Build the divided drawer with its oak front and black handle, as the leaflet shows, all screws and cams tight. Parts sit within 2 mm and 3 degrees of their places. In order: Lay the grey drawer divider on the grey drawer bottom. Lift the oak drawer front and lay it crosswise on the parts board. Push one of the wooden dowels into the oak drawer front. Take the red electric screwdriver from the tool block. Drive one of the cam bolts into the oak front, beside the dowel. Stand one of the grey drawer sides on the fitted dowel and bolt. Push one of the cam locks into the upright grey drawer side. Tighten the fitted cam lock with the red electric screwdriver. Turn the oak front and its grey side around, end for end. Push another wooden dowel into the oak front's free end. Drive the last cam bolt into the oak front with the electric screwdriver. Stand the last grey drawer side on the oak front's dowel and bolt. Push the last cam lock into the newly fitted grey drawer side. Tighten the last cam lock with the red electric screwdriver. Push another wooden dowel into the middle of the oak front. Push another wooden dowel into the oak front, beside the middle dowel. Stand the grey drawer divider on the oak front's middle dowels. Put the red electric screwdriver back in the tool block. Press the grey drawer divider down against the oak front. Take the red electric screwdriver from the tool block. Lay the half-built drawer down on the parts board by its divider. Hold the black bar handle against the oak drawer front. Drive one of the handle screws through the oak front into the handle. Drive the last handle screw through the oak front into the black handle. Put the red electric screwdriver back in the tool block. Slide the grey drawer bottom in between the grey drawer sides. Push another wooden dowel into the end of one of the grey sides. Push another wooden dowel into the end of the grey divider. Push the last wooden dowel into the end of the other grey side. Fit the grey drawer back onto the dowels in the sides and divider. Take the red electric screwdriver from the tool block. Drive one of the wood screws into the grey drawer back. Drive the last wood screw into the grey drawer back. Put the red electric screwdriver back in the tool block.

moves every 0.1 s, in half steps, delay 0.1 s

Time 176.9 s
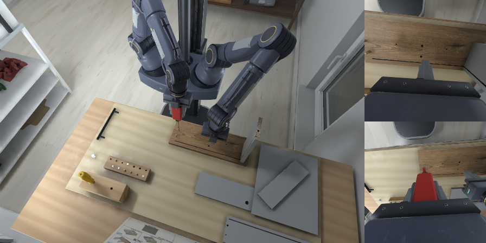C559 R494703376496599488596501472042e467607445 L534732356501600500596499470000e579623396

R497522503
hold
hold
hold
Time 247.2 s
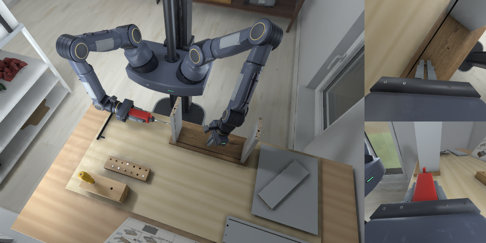C559 R452733391594518471471498404042e393645417 L530738356467594494480499598006e573628411

L500498503500498500500
hold
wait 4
L499500501
L499502501
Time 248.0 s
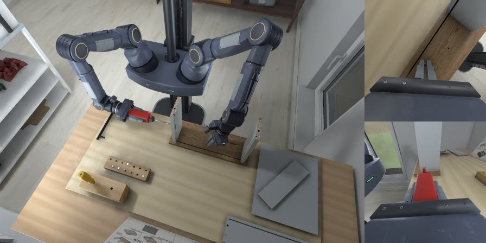C559 R452733391594518471471498404042e393645417 L530738356467594494479499598006e573628411

hold
hold
L499498501
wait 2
L499502501
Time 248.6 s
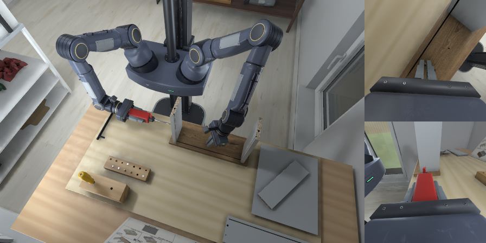C559 R452733391594518471471498404042e393645417 L530738356467594494479499598006e573628411

L499506501
L500508500
L500506500
hold
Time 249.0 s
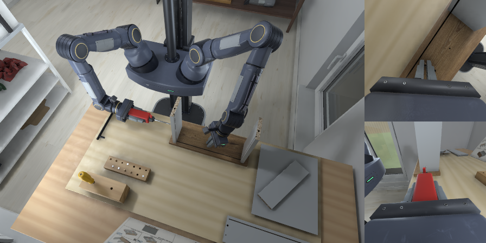C559 R452733391594518471471498404042e393645417 L530740356467594494479499598006e574629410

L499500501
hold
hold
L499498501500500500512
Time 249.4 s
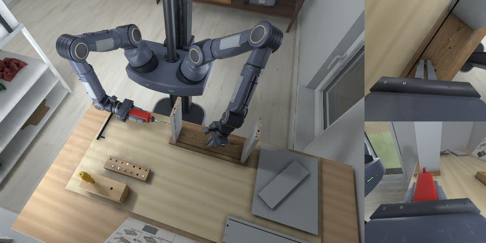C559 R452733391594518471471498404042e393645417 L530740356467594494479499598006e574629410

hold
hold
hold
hold
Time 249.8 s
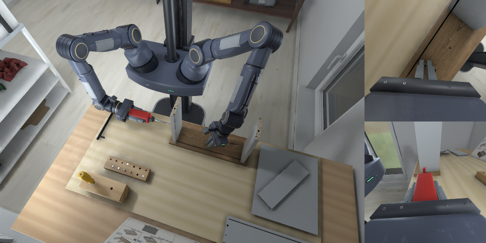C559 R452733391594518471471498404042e393645417 L530740356467594494479499598015e574629409

hold
hold
hold
L504482504
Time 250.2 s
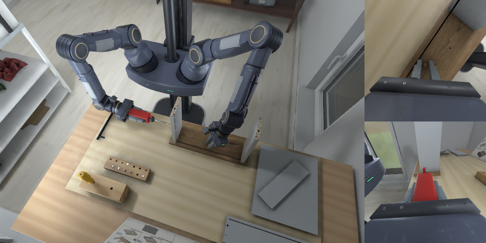C559 R452733391594518471471498404042e393645417 L530740356467594494479499598018e574629409

L509470505
L507476507
hold
L499498501
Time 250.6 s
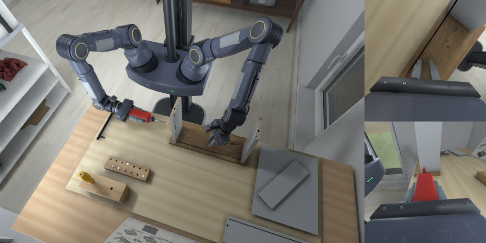C559 R452733391594518471471498404042e393645417 L532736356467594494479499598018e573627412

hold
L499498501500500500482
L500498503
hold
hold
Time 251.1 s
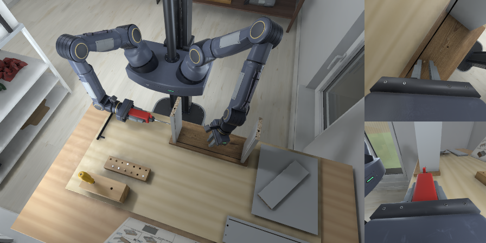C559 R452733391594518471471498404042e393645417 L531736356467594494479499598018e573627412

hold
hold
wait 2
L499502501
L499508501
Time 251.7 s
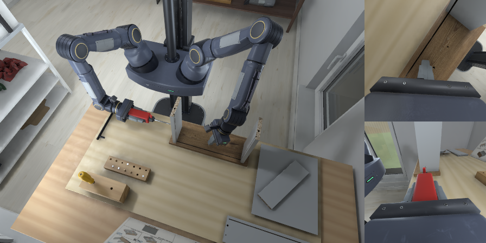C559 R452733391594518471471498404042e393645417 L532736356467594494479499598000e573627412

L500512503
L500512503
L500514503
L497516503
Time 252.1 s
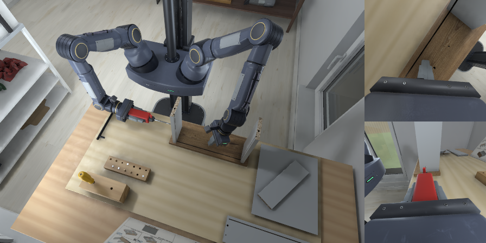C559 R452733391594518471471498404042e393645417 L532738356467594494479499598000e574628411

L497518503
L497520503
L497518503
hold
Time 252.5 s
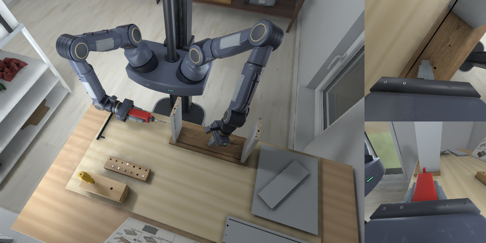C559 R452733391594517471471498404042e393645417 L532739356467594494479499598000e574629411

hold
hold
hold
L493490505
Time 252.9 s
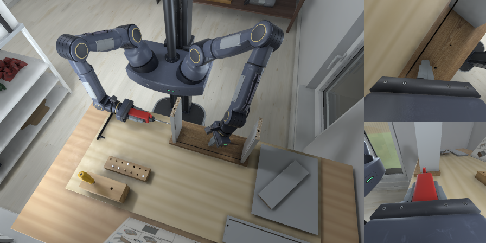C559 R452733391594518471471498404042e393645417 L532740356467594494479499598000e574629410

L490468505500500500518
L484454497494500500500
L474460487487496499500
L450484469477492501500
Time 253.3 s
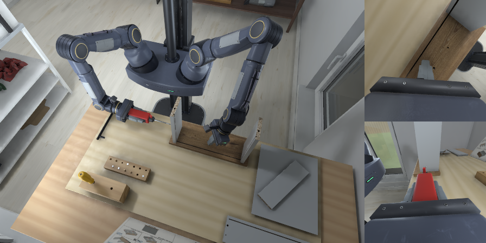C559 R452733391594518471471498404042e393645417 L531735355467594493479500598000e573626413

L426506453469490502500
L412518443463490505500
L406518435464492508500
L405516429468494512500
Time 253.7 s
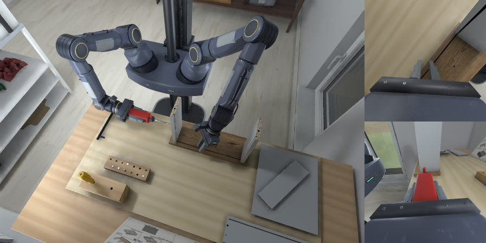C559 R452733391594518471471498404042e393645417 L517734347467590472473519594018e566625408

L408510426474498514500
L409498427482502514500
L410486430492508515500
L409474440503510511500
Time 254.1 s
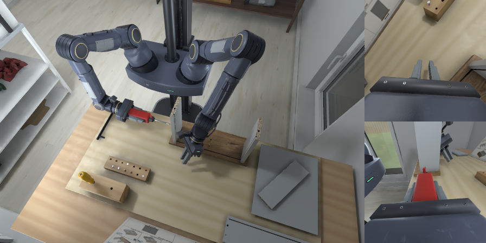C559 R452733391594518471471498404042e393645417 L497737332459580457469532589018e555629395

L407468452510510509500
L398464468514510505500
L394466481518510500500
L392472498518508498500
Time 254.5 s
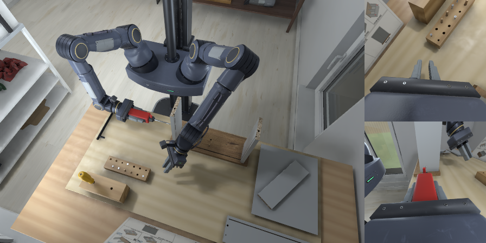C559 R452733391594518471471498404042e393645417 L477731322451580465474524593018e550637387

L393478509517506496500e426514469
L391486518517504493500
L392494522515502492500
L391500529512500492500
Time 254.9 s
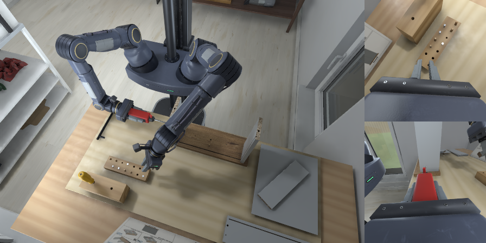C559 R452733391594518471471498404042e393645417 L454727323453585479479513597018e534639381

L394502534511500491500
L396506539512498489500
L395508540512498489500
L402512538511498488500
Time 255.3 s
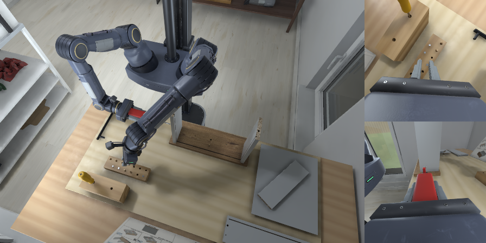C559 R452733391594517471471498404042e393645417 L432728330459590487479505598018e514641380

L416516535509498487500
L443524525507498493500
L474532511503500497500
L493524505
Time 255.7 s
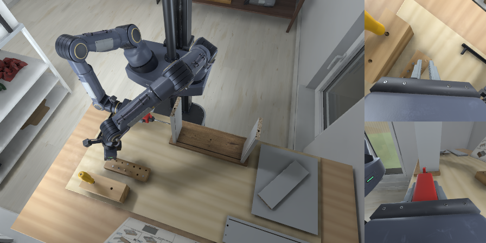C559 R451733391594517471471498404042e393645417 L414731337467594493478500598018e496647382

hold
hold
hold
hold
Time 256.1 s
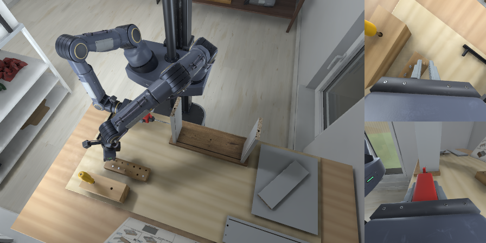C559 R452733391594517471471498404042e393645417 L413734338467594493479500598018e494649382

hold
hold
L504498501
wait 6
L501508501
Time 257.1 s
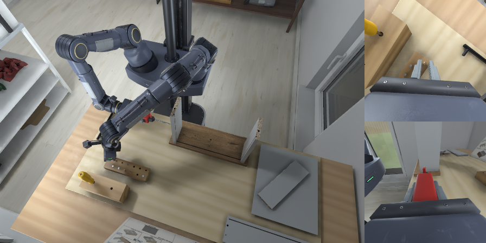C559 R452733391594517471471498404042e393645417 L414734338467594493479500598018e494649381

L500518500
L500524500
L501522501
L503514503
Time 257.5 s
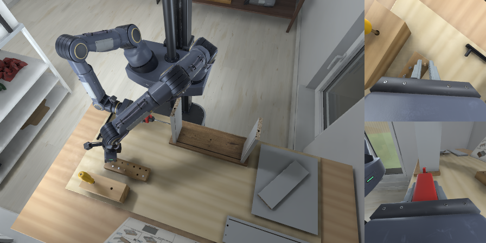C559 R452733391594517471471498404042e393645417 L413738338467594493479500598018e494651381

hold
hold
hold
L501498501500500500482
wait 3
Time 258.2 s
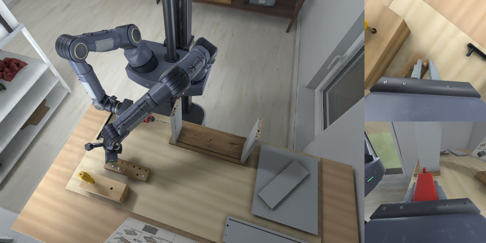C559 R452733391594517471471498404042e393645417 L414740338467594493479500598018e493652381

hold
hold
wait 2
L501476501
L501452501
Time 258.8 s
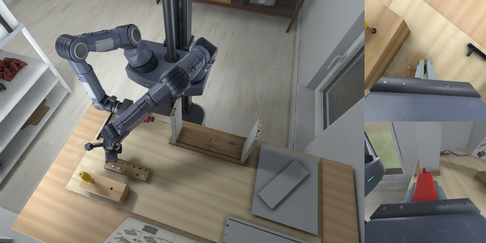C559 R452733391594517471471498404042e393645417 L414740338467594493479500598006e493652381

L509438502
L521440503
L554446500501500501500
L585456495
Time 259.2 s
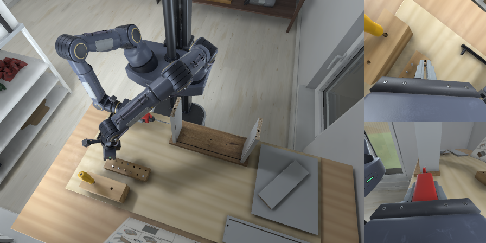C559 R452733391594517471471498404042e393645417 L415729338467594493479500598006e496646382

L603472493501502501500
L607482494
L607492494503502500500
L607496494e584488502
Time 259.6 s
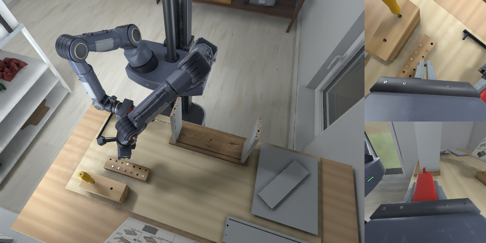C559 R452733391594517471471498404042e393645417 L435723335466594494479499598006e513637383

L610498494503500500500
L610500496
L608502499
L611502502501502499500
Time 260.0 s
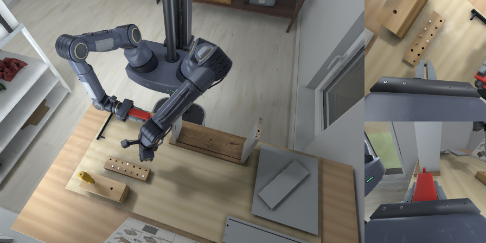C559 R452733391594517471471498404042e393645417 L457722333466594495479498598006e530634384

L607502507503502500500
L607504512
L605504521
L605504532
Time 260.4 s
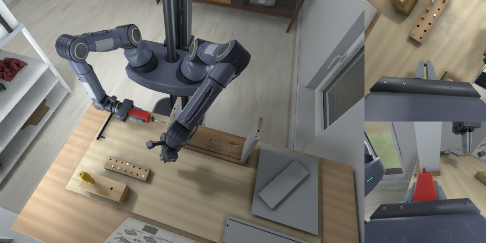C559 R452733391594517471471498404042e393645417 L479723334465594496480496598006e545631389

L597506544
L595506553
L588506560500500497500
L587506564
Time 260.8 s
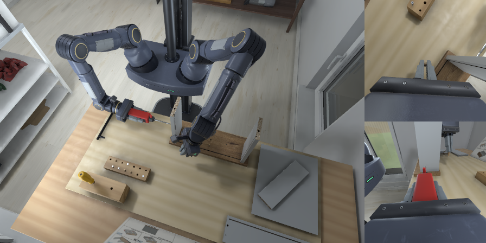C559 R452733391594517471471498404042e393645417 L501725341466594496480497598006e557627399

L586508569
L585512570499500499500
L582518570
L579524565499500499500
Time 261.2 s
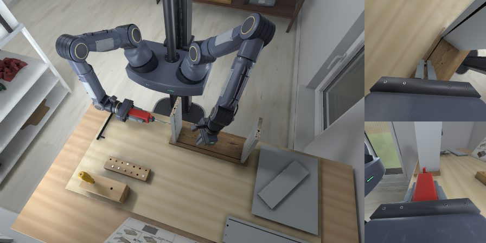C559 R452733391594517471471498404042e393645417 L519727354467594495480498598006e565621411

L564530549499500499500
L543534533499498499500
L519536517
L507534507
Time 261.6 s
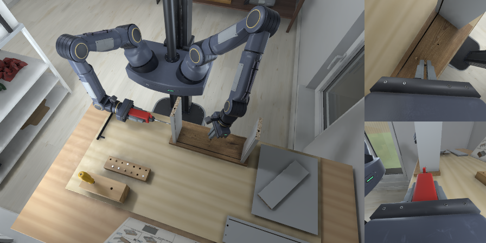C559 R452733391594518471471498404042e393645417 L533733364467594494480499598006e570620418

L500520503
hold
hold
hold
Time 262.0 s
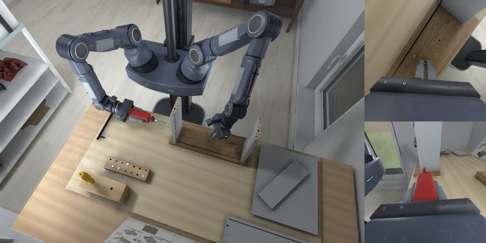C559 R452733391594518471471498404042e393645417 L534738364467594494479499598006e571623416

L499498501
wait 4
L497498503
hold
hold
hold
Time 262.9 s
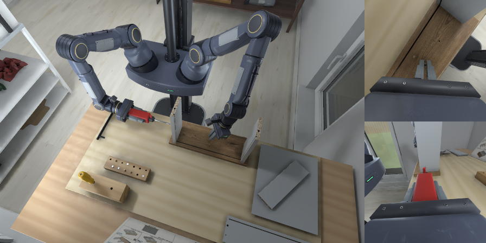C559 R452733391594518471471498404042e393645417 L533738364467594494479499598006e571623416

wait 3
L500500500
L500502500
hold
L499500501
hold
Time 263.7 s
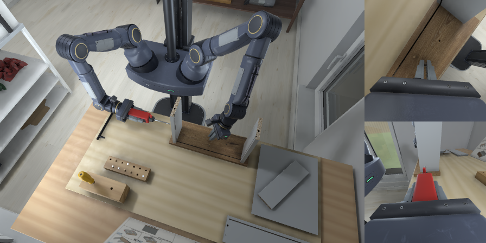C559 R452733391594518471471498404042e393645417 L533738364467594494479499598006e571623415

hold
L500502503
L500506503
L500508503
L500506503
hold
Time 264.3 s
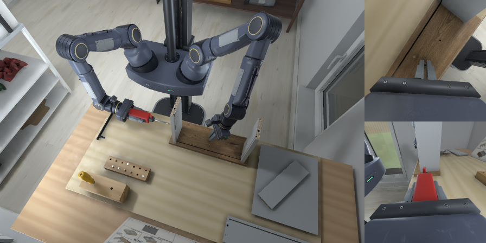C559 R452733391594518471471498404042e393645417 L533739364467594494479499598006e572624414

hold
L500502503499500499512
hold
hold
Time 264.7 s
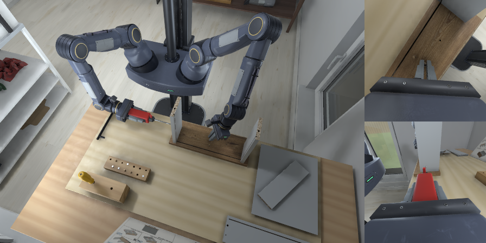C559 R452733391594518471471498404042e393645417 L533740364467594494479500598006e572624414

L499498501
hold
hold
hold
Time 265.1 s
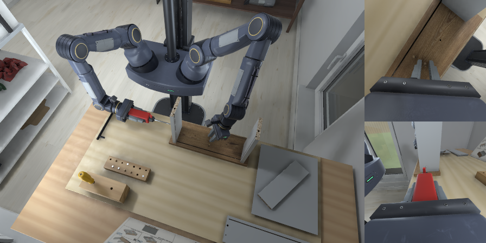C559 R452733391594518471471498404042e393645417 L533740364468594493479500598018e572624414

hold
L500490503
L503482503
L504478504
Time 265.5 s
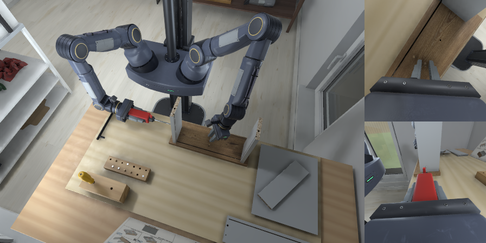C559 R452733391594518471471498404042e393645417 L533740364468594493479500598018e571624415

L504478504
hold
L500494503
hold
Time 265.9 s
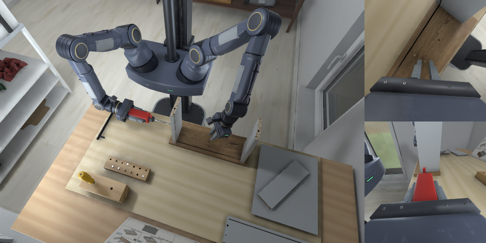C559 R452733391594518471471498404042e393645417 L534736365468594493479500598018e571621417

hold
L500498503500500500482
hold
hold
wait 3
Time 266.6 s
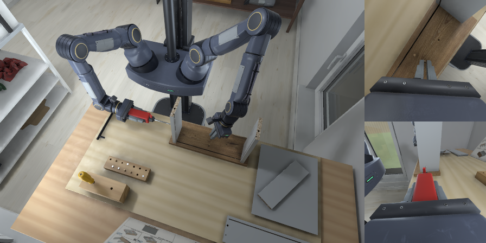C559 R452733391594518471471498404042e393645417 L534736365468594494479500598000e571621417

hold
hold
L499504501
L499510501
L499512501
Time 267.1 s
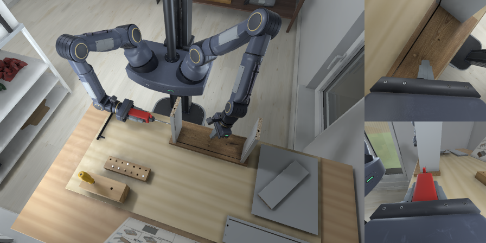C559 R452733391594518471471498404042e393645417 L534737365468594493479500598000e571622417

L500512503
L500514503
L500518503
L500520503
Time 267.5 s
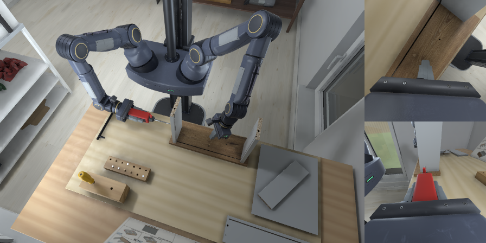C559 R452733391594517471471498404042e393645417 L534738365468594493479500598000e571623416

L500522503
hold
hold
hold
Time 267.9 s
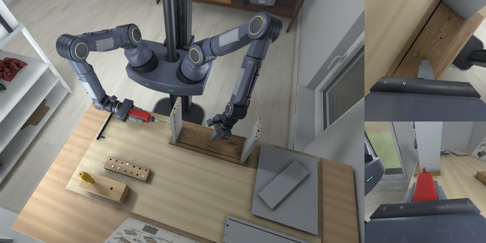C559 R452733391594518471471498404042e393645417 L535740364468594493479500598000e572624415

hold
hold
hold
R490490505 L492492506
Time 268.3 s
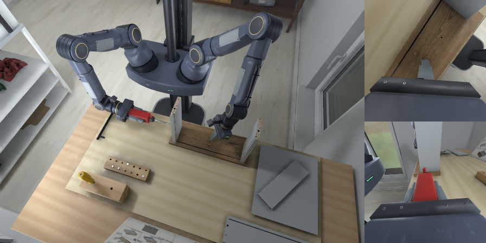C559 R452733391594518471471498404042e393645417 L535740364468594493479500598000e572624415

R476480508 L493474507
R457464515 L497460513
R440452522 L504458528
R432444522 L514470553
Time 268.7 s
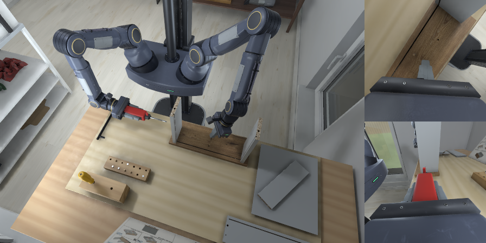C559 R446728393594518471471498404042e391641420 L534734366468594494479500598000e570621418

R433446521e487456542 L523486579
R449458516 L527496591
R468474512 L525500586
R485488505 L518500564
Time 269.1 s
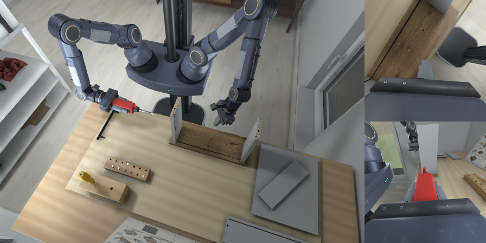C559 R434718397594518471471498404042e388632429 L540732381468594493479500598000e568614430

L509498541
L505498521
hold
hold
